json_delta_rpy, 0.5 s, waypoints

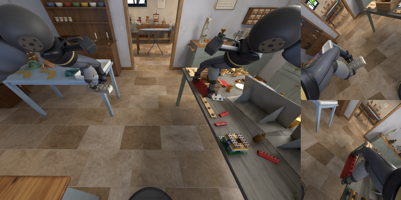R 461 -203 482, -1 0 -100, 99 14 0, 91, tips 15 -7 124, 23 99 126, 6 98 126, -10 43 55, -22 42 50. L 463 204 483, 0 1 -100, -99 14 1, 25, tips 15 -27 124, 23 -67 125, 6 -67 125, -10 -43 56, -22 -42 51. Base. Head 0 43. Camera 135 0 712, 73 0 -68, 0 -100 0

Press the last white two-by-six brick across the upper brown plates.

{"right": {"position": {"x": -1.5, "y": -1.1, "z": 0.1}, "rotation": {"roll": 0.1, "pitch": -0.2, "yaw": 0.0}, "grip": 0.80, "thumb": {"thumb_x": 0.5, "thumb_y": 37.0, "thumb_z": 1.0}, "index": {"index_x": -2.1, "index_y": -17.0, "index_z": 3.0}, "middle": {"middle_x": 1.3, "middle_y": -21.7, "middle_z": -1.1}, "ring": {"ring_x": -0.3, "ring_y": -0.5, "ring_z": 0.5}, "little": {"little_x": 0.5, "little_y": 0.0, "little_z": 0.4}}, "left": {"position": {"x": -1.1, "y": -1.2, "z": 1.0}, "rotation": {"roll": -0.2, "pitch": -0.1, "yaw": -0.3}, "grip": 0.11, "thumb": {"thumb_x": 3.2, "thumb_y": -32.5, "thumb_z": -12.2}, "index": {"index_x": -2.1, "index_y": 18.3, "index_z": -6.0}, "middle": {"middle_x": -0.7, "middle_y": 15.4, "middle_z": -6.6}, "ring": {"ring_x": -0.3, "ring_y": 0.6, "ring_z": 0.1}, "little": {"little_x": 0.6, "little_y": 0.5, "little_z": 0.5}}, "base": {"forward": 109.3, "left": -0.6, "turn_left": -0.6}, "head": {"pan": 0.1, "tilt": 0.0}}
